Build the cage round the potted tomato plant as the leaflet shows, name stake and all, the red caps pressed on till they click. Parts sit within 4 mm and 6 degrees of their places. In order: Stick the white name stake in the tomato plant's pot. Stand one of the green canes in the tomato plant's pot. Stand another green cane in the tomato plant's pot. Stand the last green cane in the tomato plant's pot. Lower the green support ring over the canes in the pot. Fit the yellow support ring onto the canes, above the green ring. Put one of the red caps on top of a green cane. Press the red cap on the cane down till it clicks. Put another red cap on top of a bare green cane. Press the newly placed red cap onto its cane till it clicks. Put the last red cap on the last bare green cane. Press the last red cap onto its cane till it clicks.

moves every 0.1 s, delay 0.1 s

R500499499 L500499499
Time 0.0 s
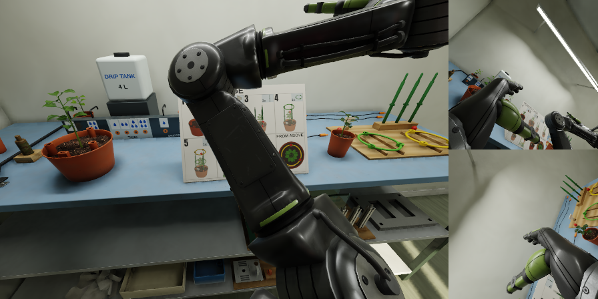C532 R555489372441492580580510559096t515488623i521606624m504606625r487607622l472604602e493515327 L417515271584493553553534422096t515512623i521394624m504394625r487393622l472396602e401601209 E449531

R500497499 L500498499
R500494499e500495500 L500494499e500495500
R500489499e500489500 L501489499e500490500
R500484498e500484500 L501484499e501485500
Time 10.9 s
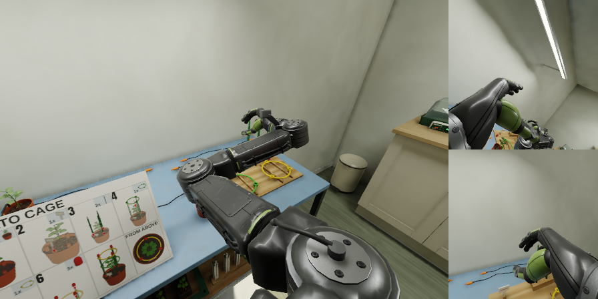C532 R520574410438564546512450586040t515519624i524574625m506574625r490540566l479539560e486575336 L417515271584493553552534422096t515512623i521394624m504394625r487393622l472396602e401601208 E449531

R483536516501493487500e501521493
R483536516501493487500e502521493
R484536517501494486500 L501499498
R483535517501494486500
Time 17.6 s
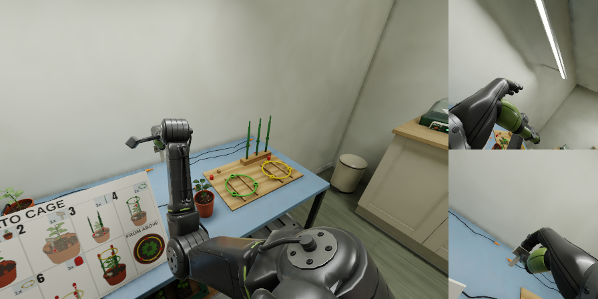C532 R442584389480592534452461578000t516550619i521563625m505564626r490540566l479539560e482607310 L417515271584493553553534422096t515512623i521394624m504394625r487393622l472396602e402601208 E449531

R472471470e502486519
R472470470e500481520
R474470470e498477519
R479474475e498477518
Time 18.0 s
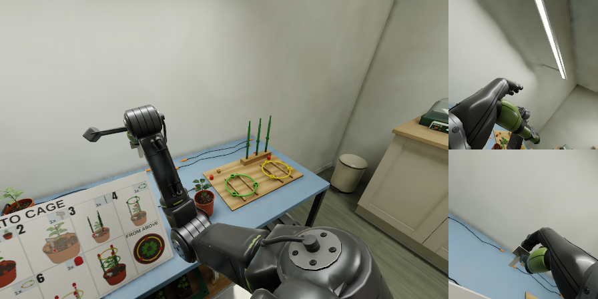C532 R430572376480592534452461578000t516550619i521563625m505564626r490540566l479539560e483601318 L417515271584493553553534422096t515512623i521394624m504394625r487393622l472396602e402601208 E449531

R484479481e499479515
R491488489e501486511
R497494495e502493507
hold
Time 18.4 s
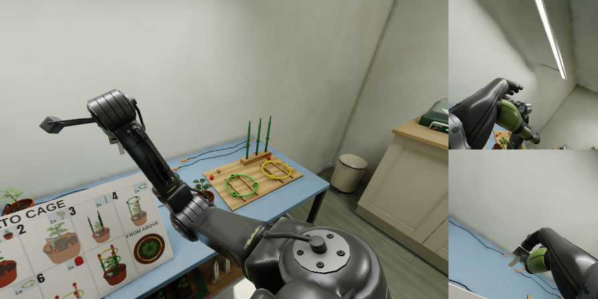C532 R422564368480592534452461578000t516550619i521563625m505564626r490540566l479539560e483593324 L417515271584493553553534422096t515512623i521394624m504394625r487393622l472396602e402601208 E449531

R501498500500499500500
hold
hold
R502499499
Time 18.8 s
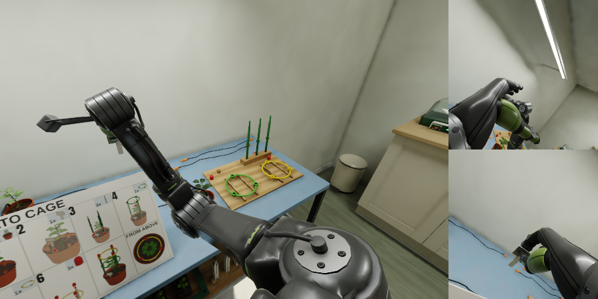C532 R422564368479592533451461578000t516550619i521563625m505564626r490540566l479539560e483593325 L417515271584493553553534422096t515512623i521394624m504394625r487393622l472396602e402601208 E449531

hold
B500502500
B500507500
B501514500
B501522500
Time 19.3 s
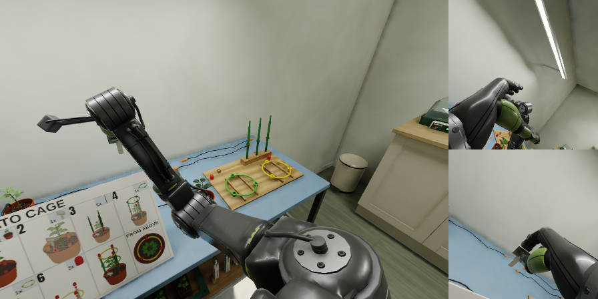C532 R422564368479592533451461578000t516550619i521563625m505564626r490540566l479539560e483593324 L417515271584493553552534422096t515512623i521394624m504394625r487393622l472396602e401601207 E449531

B501530499
B501537499
B502543500
B502548500
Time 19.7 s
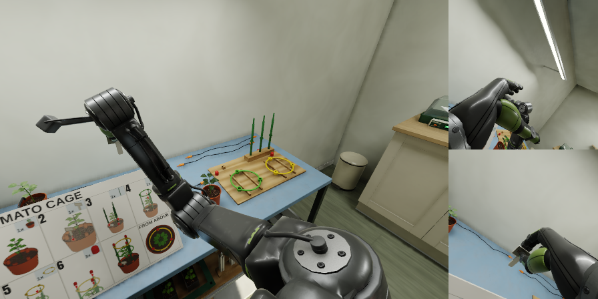C532 R422564367479592533451461578000t516550619i521563625m505564626r490540566l479539560e482593324 L417515271584493553553534422096t515512623i521394624m504394625r487393622l472396602e401601207 E449531

B502553499
B502557499
B502561499
B502562500
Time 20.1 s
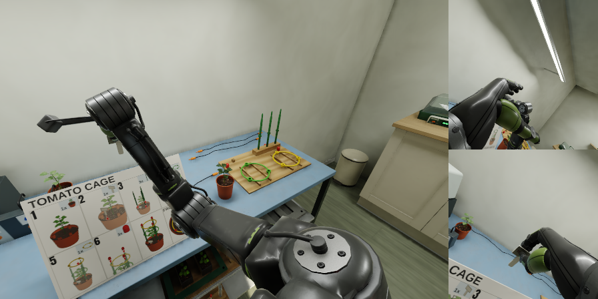C532 R422564368479592533451461578000t516550619i521563625m505564626r490540566l479539560e483593324 L417515271584493553552534422096t515512623i521394624m504394625r487393622l472396602e401601208 E449531

B502564500
B502564499
B502564499
B502563499
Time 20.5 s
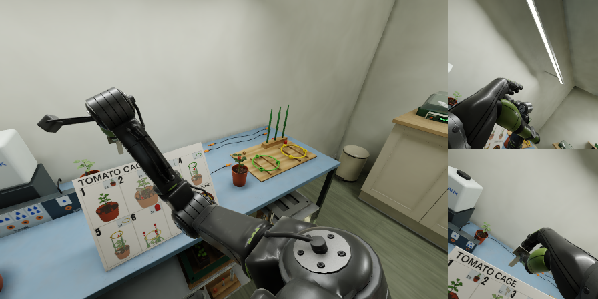C532 R422564368479592533451461578000t516550619i521563625m505564626r490540566l479539560e483593325 L417515271584493553553534422096t515512623i521394624m504394625r487393622l472396602e402601208 E449531

B502560499
B502557499
B502553500
B502548500
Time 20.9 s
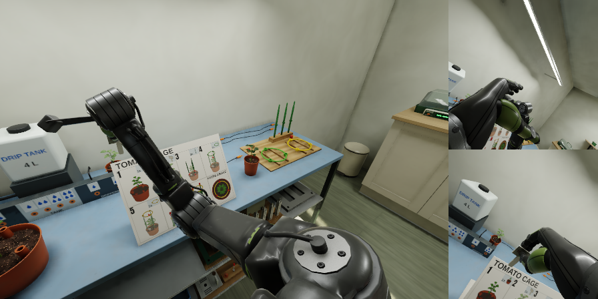C532 R422564368480592533451461578000t516550619i521563625m505564626r490540566l479539560e484593326 L417515271584492553553534422096t515512623i521394624m504394625r487393622l472396602e402601209 E449531

B502542500
B501536499
B501530499
B501522500
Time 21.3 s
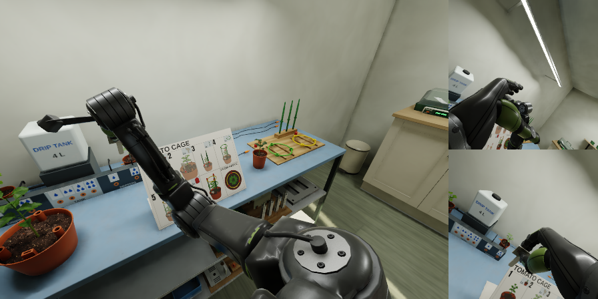C532 R422564368480592533451461578000t516550619i521563625m505564626r490540566l479539560e484593326 L417515271584492553553534422096t515512623i521394624m504394625r487393622l472396602e402601209 E449531

B500514500
B500507500
hold
hold
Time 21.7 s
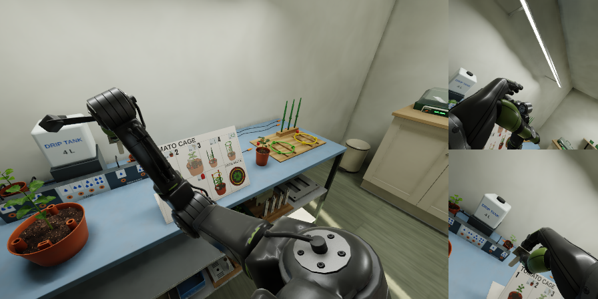C532 R423564368480592533451461578000t516550619i521563625m505564626r490540566l479539560e484593326 L418515272584492553553534422096t515512623i521394624m504394625r487393622l472396602e402601209 E449531

hold
hold
hold
hold
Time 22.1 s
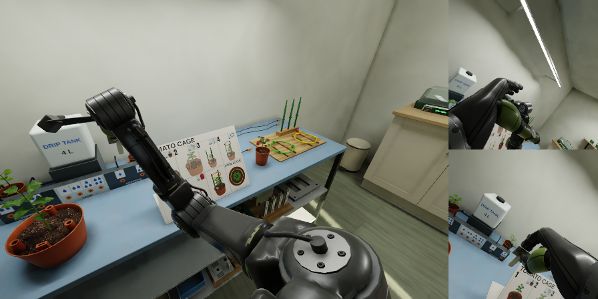C532 R422564368479592533451461578000t516550619i521563625m505564626r490540566l479539560e483593325 L417515271584493553552534422096t515512623i521394624m504394625r487393622l472396602e401601208 E449531

hold
hold
hold
E512498
E539493
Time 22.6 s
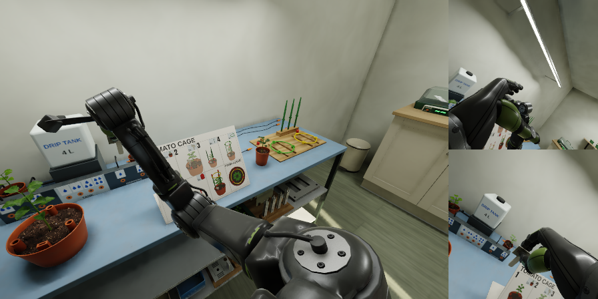C532 R422564368479592533451461578000t516550619i521563625m505564626r490540566l479539560e483593325 L417515271584493553552534422096t515512623i521394624m504394625r487393622l472396602e401601208 E449531

E572486
E597481
E606479
E594482
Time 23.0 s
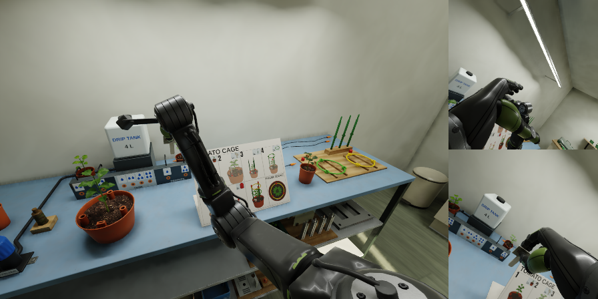C528 R467565385490592538477461589000t516550619i521563625m505564626r490540566l479539560e513594326 L434516294596493526527534410096t515512623i521394624m504394625r487393622l472396602e400602238 E466528

E564488
hold
hold
hold
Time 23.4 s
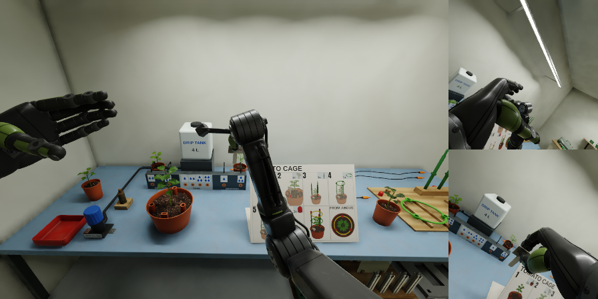C525 R511566388501592539502461592000t516550619i521563625m505564626r490540566l479539560e539595319 L454517310600493499502534406096t515512623i521394624m504394625r487393622l472396602e407603265 E482525

hold
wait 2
R495502496e504501500
R488506491e508502500
R479512484e511503500
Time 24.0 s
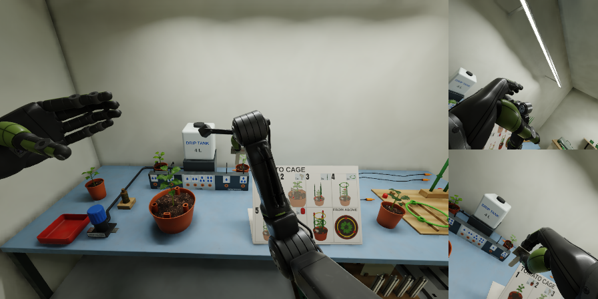C525 R512567387501592539502461592000t516550619i521563625m505564626r490540566l479539560e541595319 L455517310600493498501534406096t515512623i521394624m504394625r487393622l472396602e407603266 E482525

R472517479e510504500
R471519473e508504499
R473518470e502505497
R477515473e495508495
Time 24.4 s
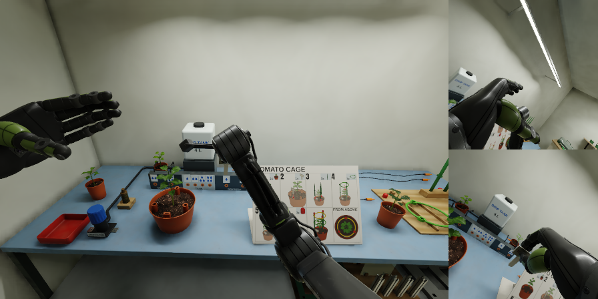C525 R501573379501592540502460592000t516550619i521563625m505564626r490540566l479539560e545597318 L455517310600493498501534406096t515512623i521394624m504394625r487393622l472396602e407603266 E482525

R478515478
R473518488
R467522497
R462524502
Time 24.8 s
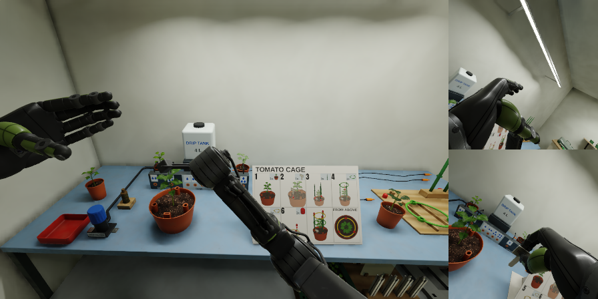C525 R490581370501592540502460592000t516550619i521563625m505564626r490540566l479539560e541601316 L455517310600493498501534406096t515512623i521394624m504394625r487393622l472396602e407604266 E482525

R459525504
R457526505
R457526505e477498494
R457526504e481489500
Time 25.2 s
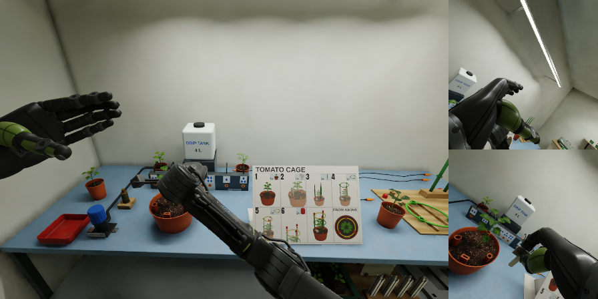C525 R472593372501592539502461592000t516550619i521563625m505564626r490540566l479539560e530603312 L455518310600493498501534406096t515512623i521394624m504394625r487393622l472396602e408604266 E482525

R458525504e484482504
R461523504e484477506
R465521503e483476505
R475515502e486480503
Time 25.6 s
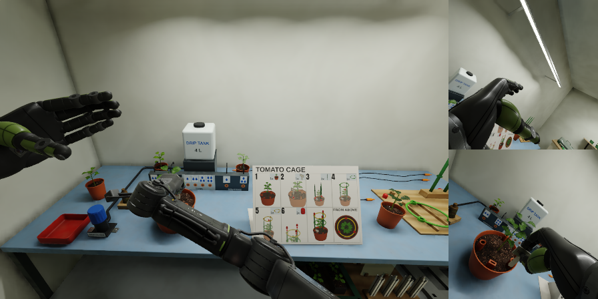C525 R454604374502592540502460592000t516550619i521563625m505564626r490540566l479539560e522596313 L455517310600493498501534406096t515512623i521394624m504394625r487393622l472396602e408603266 E482525

R485508501e490485502
R494503500
hold
hold
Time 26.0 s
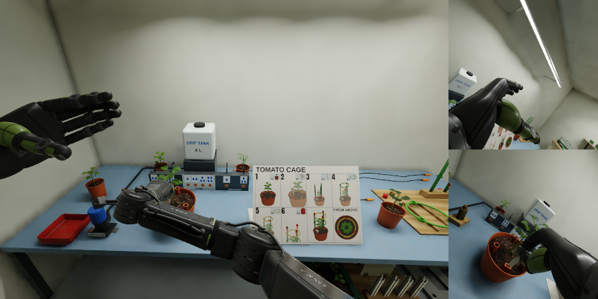C525 R446609375501592540502460592000t516550619i521563625m505564626r490540566l479539560e518590313 L455518310600493498501534406096t515512623i521394624m504394625r487393622l472396602e408604266 E482525

hold
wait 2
R502499500
R503499501
hold
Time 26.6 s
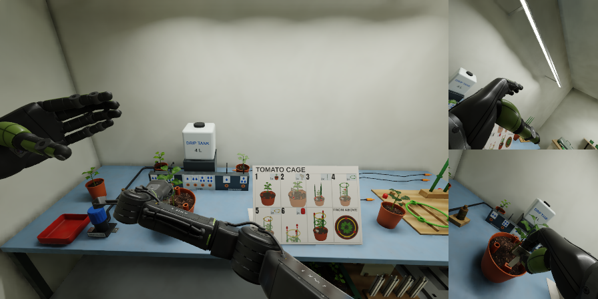C525 R446609375501592540502460592000t516550619i521563625m505564626r490540566l479539560e518590313 L455518310600493498501534406096t515512623i521394624m504394625r487393622l472396602e408604266 E482525

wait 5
R502498499
hold
R501501499501501499500
R499506499504503496500e492493499
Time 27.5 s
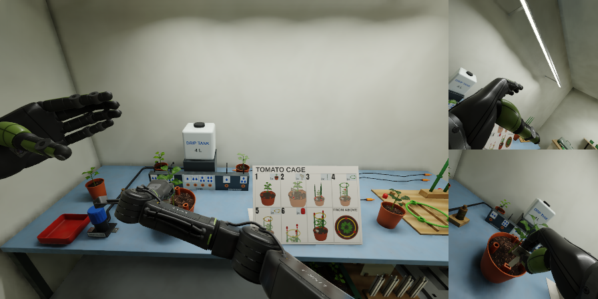C525 R446609375501592540502460592000t516550619i521563625m505564626r490540566l479539560e518590314 L455518310600493498501534406096t515512623i521394624m504394625r487393622l472396602e408604266 E482525

R497508499505504495500e489489499
R498505500504503496500e491490499
R500503501502502497500e494494498
R503503502
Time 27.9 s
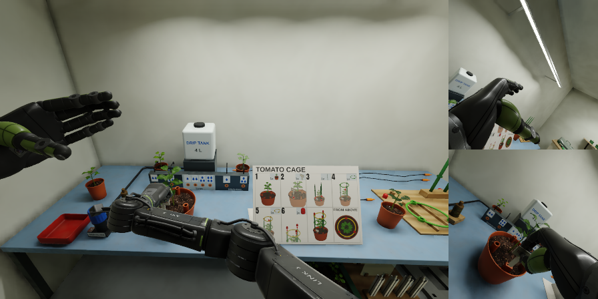C525 R445612376509589545504455589000t516550619i521563625m505564626r490540566l479539560e515587313 L455517310600492498501534406096t515512623i521394624m504394625r487393622l472396602e408603266 E482525

R505503503500500500500e502496503
R505503503e504495504
R504501503e502495503
R503502502e501497501
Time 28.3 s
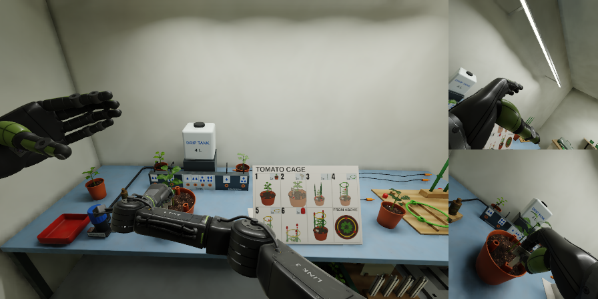C525 R446614377510589545504455589000t516550619i521563625m505564626r490540566l479539560e516585314 L455517310600493498501534406096t515512623i521394624m504394625r487393622l472396602e408603266 E482525

Re501494502
R502500501
hold
R502500501e499495501
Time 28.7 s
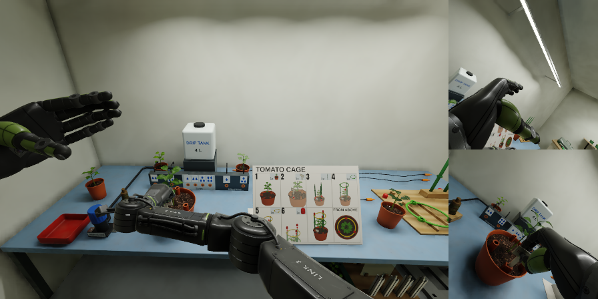C525 R447615378510589545504454589000t516550619i521564625m505564626r490540566l479539560e516583315 L455517310600493498501534406096t515512623i521394624m504394625r487393622l472396602e408603266 E482525

Re499493502
R502499499
R502500498e499496501
hold
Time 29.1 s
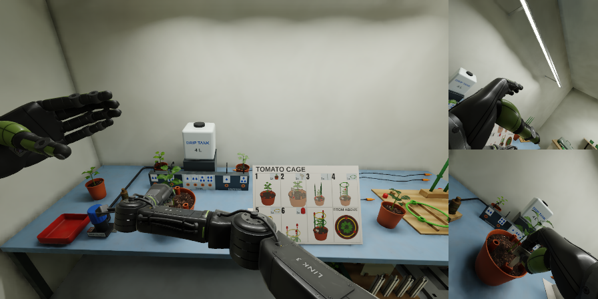C525 R447615378510589545504455589000t516550619i521564625m505564626r490540566l479539560e516581316 L455517310600493498501534406096t515512623i521394624m504394625r487393622l472396602e408603266 E482525

R501499499
hold
hold
hold
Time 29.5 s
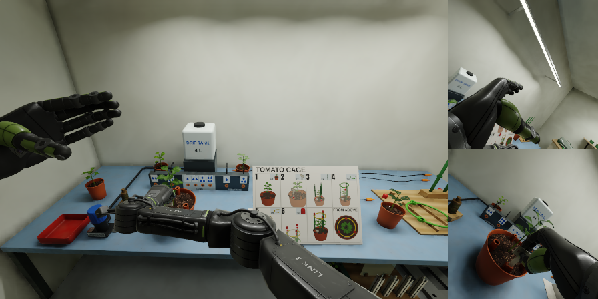C525 R447615378510589545504455589000t516550619i521564625m505564626r490540566l479539560e516581316 L455517310600493498501534406096t515512623i521394624m504394625r487393622l472396602e408603266 E482525

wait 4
R501501499
R501505499e498499499
R501510499e498498499
R501511500e497500498
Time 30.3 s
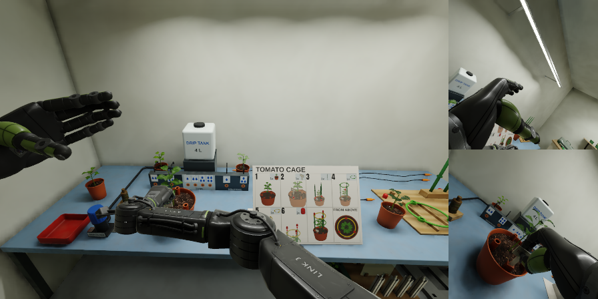C525 R446617378510589545504455589000t516550619i521564625m505564626r490540566l479539560e516581316 L455517310600493498501534406096t515512623i521394624m504394625r487393622l472396602e408603266 E482525

R502510500e497502498
R502507499e499504498
hold
hold
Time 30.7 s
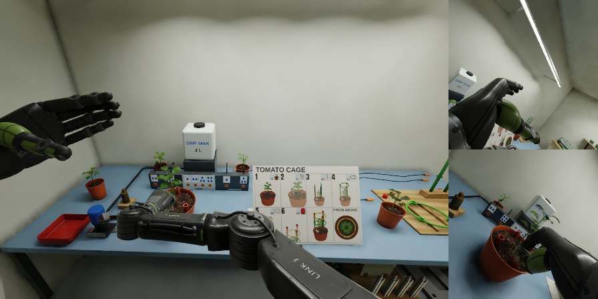C525 R446621378510589545504454589000t516550619i521564625m505564626r490540566l479539560e516581315 L455518310600493498501534406096t515512623i521394624m504394625r487393622l472396602e408604266 E482525

hold
hold
R501499499
hold
hold
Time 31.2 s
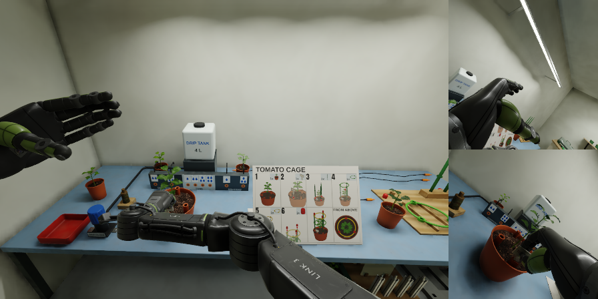C525 R446621378510589545504455589000t516550619i521564625m505564626r490540566l479539560e516582315 L455517310600493498501534406096t515512623i521394624m504394625r487393622l472396602e408603266 E482525

hold
Rt496484505i500503499m500504499
Rt496483506i499503500
Rt496482505i499503499
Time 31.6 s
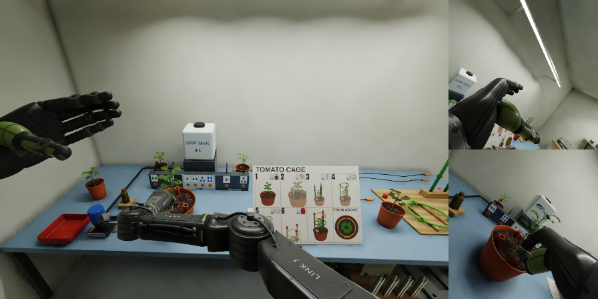C525 R446622378510589545504455589007t514543621i521564624m505566625r490540566l479539560e516582315 L455517310600493498501534406096t515512623i521394624m504394625r487393622l472396602e408604266 E482525

Rt498491502i500506500m500505500
Rt500500501i500506501m500505500
Rt501505499i501506501m499505500
Ri500503501
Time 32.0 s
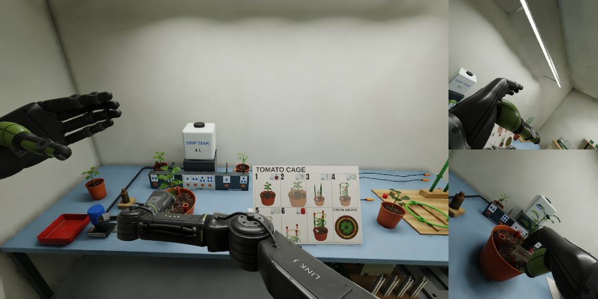C525 R446622378510589545504455589024t512532625i521571625m505572625r490540566l479539560e516582315 L455518310600493498501534406096t515512623i521394624m504394625r487393622l472396602e408604266 E482525

hold
hold
Rt500501500
hold
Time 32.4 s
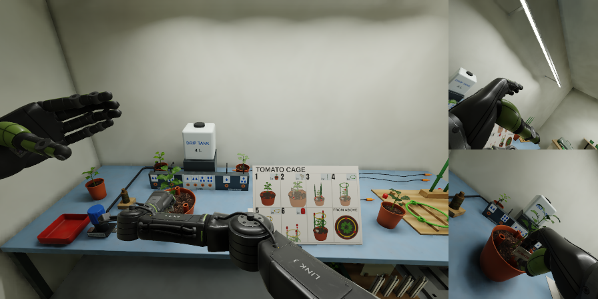C525 R446622378510589545504455589022t513537624i521573625m504574625r490540566l479539560e516582315 L455518310600493498501534406096t515512623i521394624m504394625r487393622l472396602e408604266 E482525

hold
R501496498
R501492496
R502485493
R504479490500501501500
R513476489501503502500
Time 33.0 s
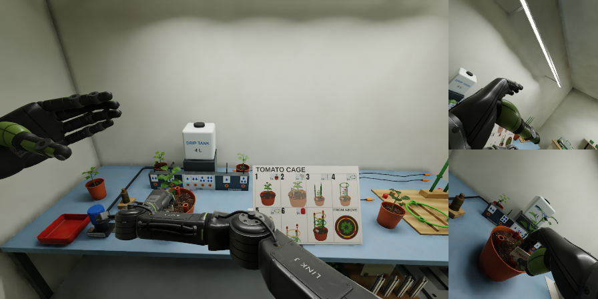C525 R446619377510589545504454589021t513537624i521573625m504574625r490540566l479539560e516581316 L455518310600493498501534406096t515512623i521394624m504394625r487393622l472396602e408603266 E482525

R524476490502504504500
R538480495504506505500e533496515
R548485498505508507500
R553489500505510508500
